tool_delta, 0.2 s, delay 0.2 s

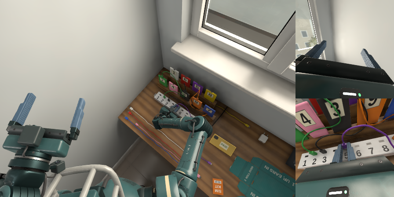R 28 1082 428, 56 51 65, 75 1 -66, 15. L -274 339 165, 6 11 99, -97 -21 9, 110. Base. Camera 1142, -14 90 42, 99 15 0

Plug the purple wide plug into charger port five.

R491501506499499499485 L500500502500500500500 B500500500
